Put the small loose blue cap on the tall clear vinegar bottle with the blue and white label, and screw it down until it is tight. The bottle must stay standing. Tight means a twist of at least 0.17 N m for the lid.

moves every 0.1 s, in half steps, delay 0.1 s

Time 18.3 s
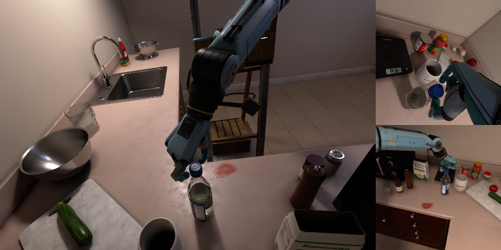C538 R489587316500600501435501424022t516521606i517572607m506543567r490541559l478540553e558515415

R502494500498464500500r500498503l500500502
Rr500500502
R500494502498496498500r500501501
Rr500501501l501500502
Rr500500502
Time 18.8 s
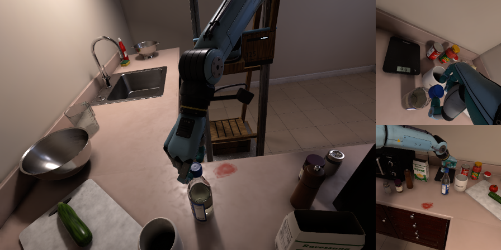C538 R489586316500600500454500411022t516521606i517572607m506544571r490540562l478540555e547506419

R499498504
R499498506l500499501
R497496509i500499500m500500503r500500502l500499503
R499496506500496500500i500496500
R499496504500494500500
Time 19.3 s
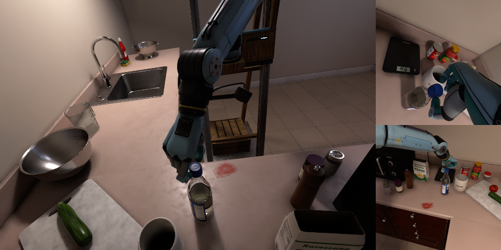C538 R489586316500600500453500411021t516521606i517571607m506544573r490540565l479539559e546505420

R501496504i500496500
Ri500496500
Ri500496500
Rt500502500i500499500
Rt501509498i501493497m500500498r500500498l500500498
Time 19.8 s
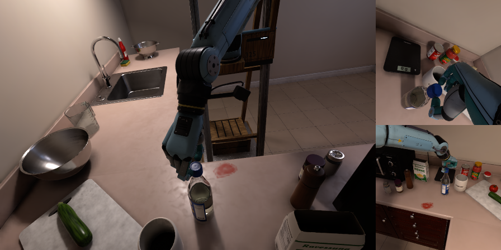C538 R489586317500600500456500410018t516521606i517566607m506544574r490540566l479539560e545504421

Rt502516495i503487493m500500497r500500497l501500497
Rm500500497r500500497
Rt502515495i503485493m500500497r500500497l501501497
Rt501515495m500500497r500500497
Rt501517494i502482491m500500497r500500497l500500498
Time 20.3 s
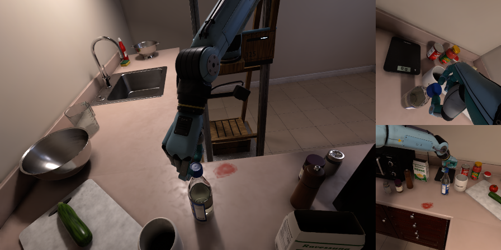C538 R489586317500600500456500410014t517525606i519566608m506544570r490540562l479540556e545504421

Rt501518492i502480489m500500497r500500497l500500498
Rt502520491i504479488m500500497l500500498
Rm500500497r500501497l500501498
R502504502500504500500m500500497l500501498
R504508501500510500500
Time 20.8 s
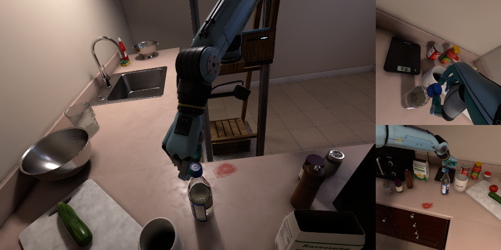C538 R489586317500600500456500410014t516526607i517566608m506544565r490541557l479541552e545504421

R504512501500518500500t504519491m500501498r499501499l500501499
R505516503500524500500
R505520503500532500500
R505524503500538500500i504480488r500502499
R505524503502542500500
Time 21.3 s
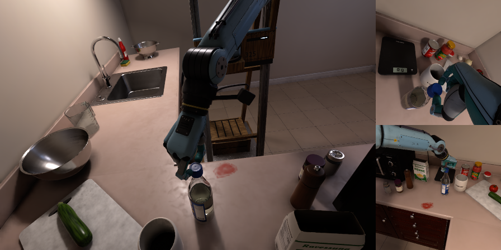C538 R489586317500600499440499420015t516526606i518566608m506545563r490542556l478542551e553509418

R505524503502544500500
R505524503502544500500
R504522501502544502500
R502522502502544502500e542572473
R502524502502544502500e534572474
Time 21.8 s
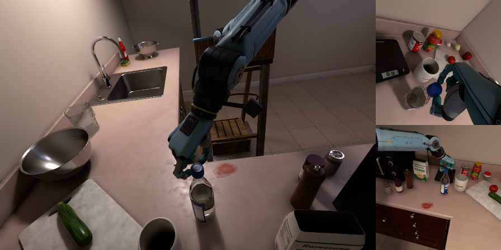C538 R490586317500600499419500441015t516526606i521567607m506545563r490543556l478542551e562517415

R501524504502544500500e522568474
R501526504502544500500
R501526504504544499500
R501526504504542499500
R501526504504536499500
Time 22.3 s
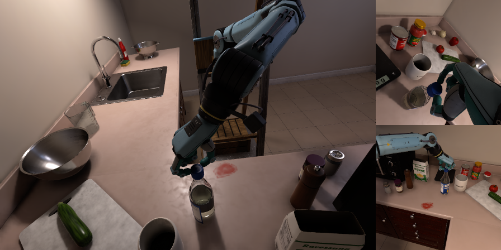C538 R490587317500600498405499469015t515526605i521567607m506545563r490543556l478542551e566529410

R501526504502530500500
hold
hold
hold
hold
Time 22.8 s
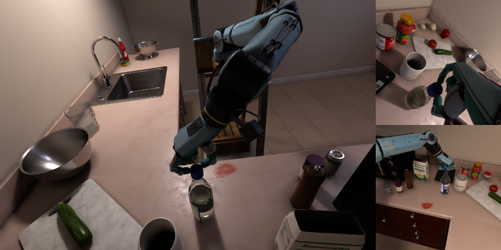C538 R490587317499600498401499483015t514526605i521567606m506545563r490543556l478542551e565535408

R500518502t502510497i499488496
R500510502504500497500t501500500i500499500
R500502502t500499500i501500500
R500494502i501501500
R500480502500500500500t500498500
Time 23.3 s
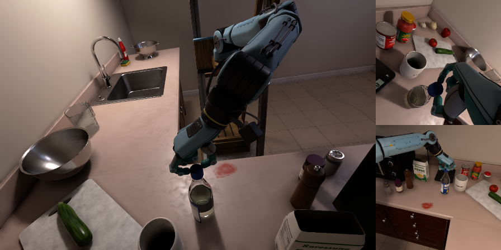C538 R490587317500600500401500483015t514526605i522568606m506545563r490543556l478542551e564535408

R500468502t500498500i500501500
R501446508t499495500i499505500m500500501
R505426517t500492502i497509501m500499505r500499502l500500503
R507408531t500489507i496511506m500500506r500498506l500499504e514452522
R511404541t501488512i496511511m500500506r500498504l501497504e523448529
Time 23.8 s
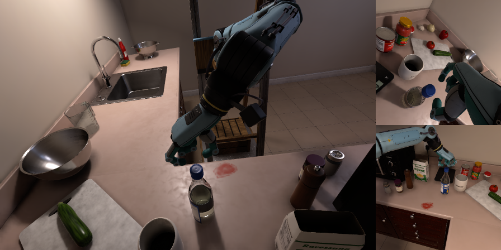C538 R491577318500600500401500483026t513518606i519576608m506544566r490543557l478542553e563530409

R510418539t501493509i497505508m500500506r500498506l501498504
R509438531i498504505m500499505r500499505l500500503
R503464520t501499501r500500504l500500503
Rr500500502
hold
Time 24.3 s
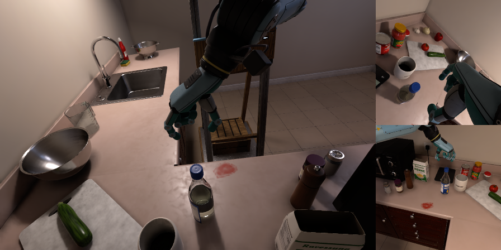C538 R492563324500600500401500483040t515509617i515586618m506543574r490540565l478539559e567521414

Rt500499500r500500501
hold
R500500502500498500500t500502497i500498497
R499506496500488500500t500506492i500495492
R498514488500476500500t501508490i501492490
R495526481500460500500t501508493
R492534477500450500500t501503497i501496497
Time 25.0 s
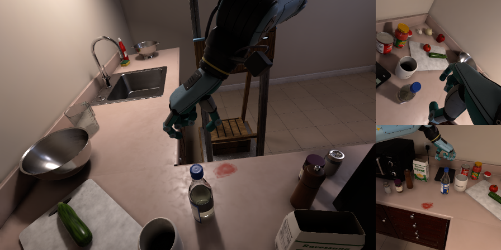C538 R492565323500600500403500477032t516514610i516580611m506543574r490540566l478539559e567520415

R492540475498444500500t500503499i500497499
R494542477498444500500i500497499
R495544479498442500500t501508498i501492497m500500498r500500498l501500499
R495546483498442500500t500501500i500499500m500500501r499500500l501500501
R496548486498442500500t500504499i500496499m500500499r500500499l501500500e449466508
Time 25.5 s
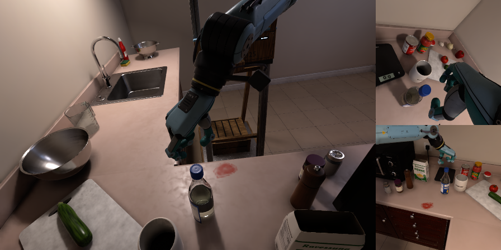C538 R490574318500600500419500441022t516521606i517572606m506543573r490540566l479539559e563514417

R497548492498444500500t500497501i499503502m500500501r500500501l500500501
R497542496498450500500
R498534500500460500500
R500524500500470500500t500499500i500501500
R502516502500480500500
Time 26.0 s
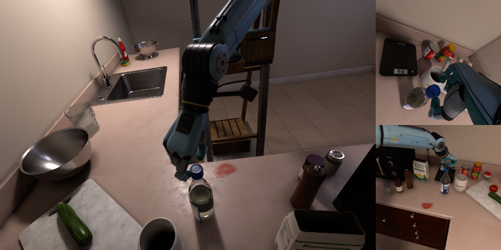C538 R490584315500600500449500414023t517520607i516573608m506543574r490540566l479539560e550507419

R502506502498488500500
hold
hold
hold
hold
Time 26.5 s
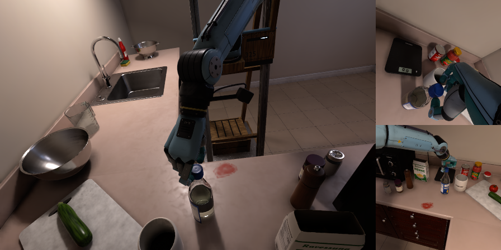C538 R490586315500600500457500410023t517520606i516574608m506543574r490540566l479539560e546506419

hold
R498496502500498498500t500504500i500496500
R498494502502494498500t501505500i501495500
Ri501495500
Rt500503500i500495500
Rt499497500i500495500
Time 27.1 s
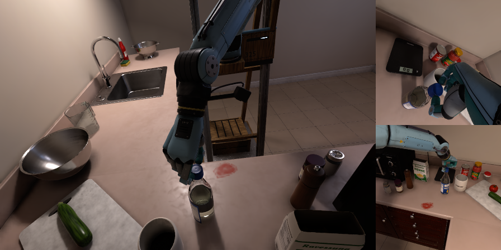C538 R489586315501600500460501408017t517524607i517568608m506543574r490540566l479539560e545506419

Rt500501499i501497499
Rt501510496i502490495m500500498r500500497l500500498
Rt502519493i503485491m500500497
Rt502519492i503483490m500500497r500500497l501500497
R501498504t502521491i504480489m500500497r500500497
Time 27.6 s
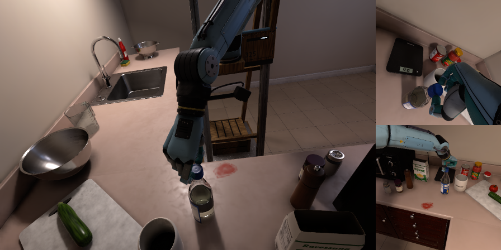C538 R489586315501600501460501408015t517525606i517566607m506543572r490540564l478539558e544506419

R501502504498504500500m500500497r500500497l501501498
R501506504498510500500m500500497r500500497l501501498
R503510504500518500500m500500497r500500497l500500498
R503514504500526500500m500500497l500500498
R505518505502532500500m500500497r500501497l500500498
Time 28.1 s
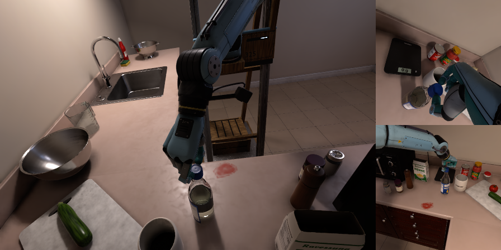C538 R489586315501600500454500411014t516526606i517567608m506543567r490540559l479540554e546506419

R503522506502538500500
R503524506502542500500m500501498l500501498
R505524503502544502500
R505522503502544502500t505520492r499501499
R507522503502544502500
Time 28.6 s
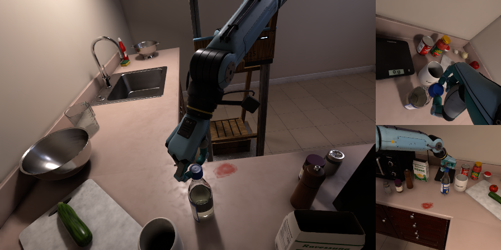C538 R490587316501600499431500428015t515526606i518567607m506544563r490541557l478541551e557513416

R505522503502544500500
R504522501502544500500m500501499r500502499l500501500
R504524501502544500500e527570476
R504524501502544500500
R502526502502544500500
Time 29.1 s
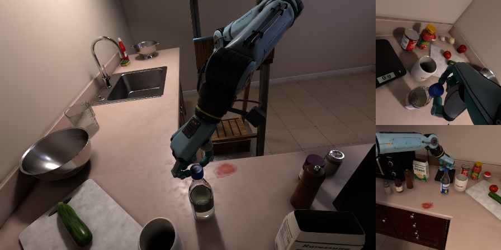C538 R490587315501600499412500453015t514526605i518567607m506545563r490543556l478542551e564525412

R502526502502542500500
R502526502502536500500
R503526504502530500500
hold
hold
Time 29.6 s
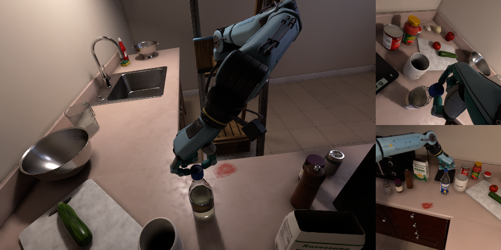C538 R490587315500600499403500478015t514526605i518567606m506545562r490543556l478542551e565534408

hold
hold
R500516502t502510497i501489496
R500506502502500500500t500501500i500499500
R500500502t500499500i500500501
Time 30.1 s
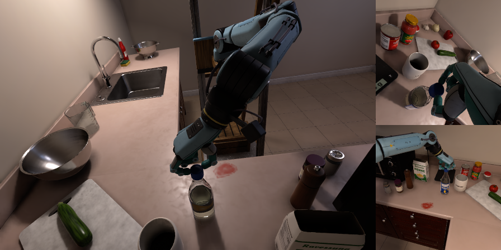C538 R491587315501600499402500479015t513526605i518567606m506545562r490543556l478542551e564535408

R499492504502500500500
R499482504t500498500i500501500
R501468504t500498500
R503446508t500494500i500505499m500500501
R505426517t501492502i499509500m500499505r500499502l500500503
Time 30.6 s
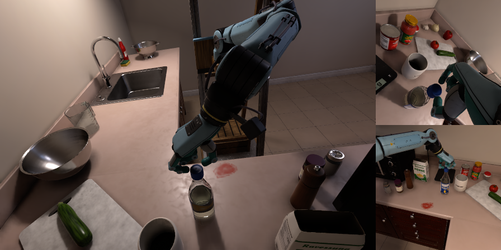C538 R490584316501600500402501479019t513524605i518569607m506545563r490543556l478542551e563533408

R507410531t501489507i498511506m500499506r500498506l501498505e514452522
R509404541t501489512i498511511m500500506r500499504l501498506e523448529
R508418539t501492509i499505508m500500506r500498506
R509438531t500496505i499504505m500499505r500499505
R505464517t500499501r500498503l500500502
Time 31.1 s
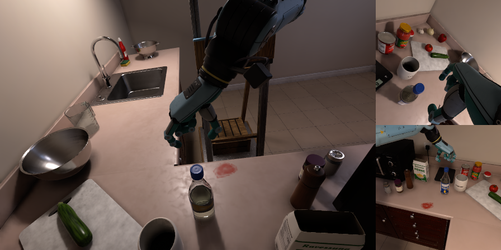C538 R492565322501600500402501479041t515508617i516584617m506544572r490540564l478540558e566522413

Rr500500502
R501494504m500500501
Rl501499501
hold
hold
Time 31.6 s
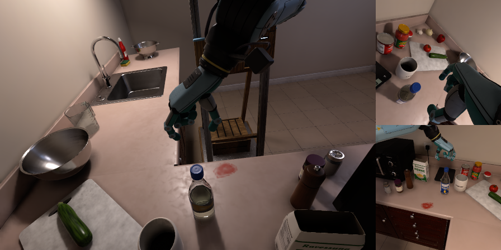C538 R492563323501600500402501479041t515508617i515586618m506544574r490540566l479539560e567521414

hold
hold
hold
hold
hold
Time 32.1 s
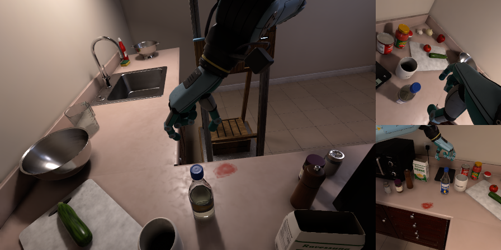C538 R492563323501600500402501479041t515508617i515586618m506544574r490540566l479539560e567521414

done
